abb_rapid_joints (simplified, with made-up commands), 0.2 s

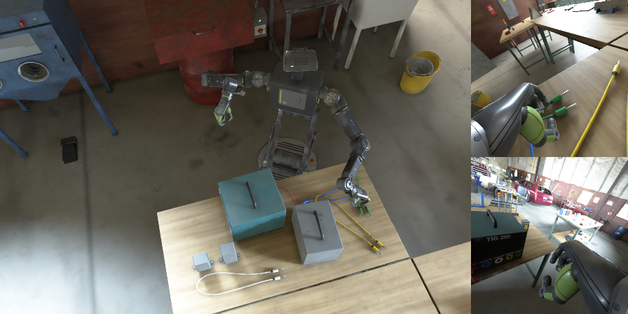R joints 52 78 -11 137 71 -89 72, 403 -301 338, 34 24 -91, 91 -34 25, 16, tips 17 25 106, 17 68 107, 6 44 74, -10 40 66, -22 39 59. L joints 48 47 -39 72 20 -108 126, 515 532 47, 23 13 -96, 49 -87 0, 15, tips 17 -26 107, 17 -68 108, 6 -43 75, -10 -40 66, -21 -39 60. Torso joints 446. Base. Camera 1492 265 2040, -46 -22 -86, -35 94 -6
T_ROB_R: MoveAbsJ [51.6,78.4,-10.7,136.8,71.2,-89.5,72.1], v10, fine, tool0;
T_ROB_R: g_MoveTo 15.6;
T_ROB_R: Set_thumb [17.1,25.3,106.2];
T_ROB_R: Set_index [17.3,67.9,107.4];
T_ROB_R: Set_middle [6.0,44.0,74.4];
T_ROB_R: Set_ring [-9.7,40.0,66.2];
T_ROB_R: Set_little [-21.5,39.0,59.3];
T_ROB_L: MoveAbsJ [48.0,47.4,-38.7,72.5,19.7,-108.5,126.3], v10, fine, tool0;
T_ROB_L: g_MoveTo 15.0;
T_ROB_L: Set_thumb [17.1,-25.8,106.7];
T_ROB_L: Set_index [17.4,-68.1,107.9];
T_ROB_L: Set_middle [6.2,-43.5,74.6];
T_ROB_L: Set_ring [-9.7,-40.1,66.5];
T_ROB_L: Set_little [-20.9,-39.3,59.8];
Set_torso [445.9];
Set_base [0.0,0.0,0.0];

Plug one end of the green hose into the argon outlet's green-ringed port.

T_ROB_R: g_MoveTo 15.8;
T_ROB_R: Set_thumb [17.4,25.1,107.0];
T_ROB_R: Set_index [17.5,68.6,107.5];
T_ROB_R: Set_middle [6.0,44.3,75.0];
T_ROB_R: Set_ring [-9.7,40.0,66.0];
T_ROB_R: Set_little [-21.4,38.9,59.2];
T_ROB_L: MoveAbsJ [46.9,47.0,-38.7,71.8,19.1,-106.8,127.1], v60, fine, tool0;
T_ROB_L: g_MoveTo 15.3;
T_ROB_L: Set_thumb [17.7,-25.5,106.8];
T_ROB_L: Set_middle [6.4,-43.5,74.9];
T_ROB_L: Set_ring [-9.8,-40.9,66.0];
T_ROB_L: Set_little [-21.5,-39.3,59.7];
Set_base [0.2,0.0,0.0];
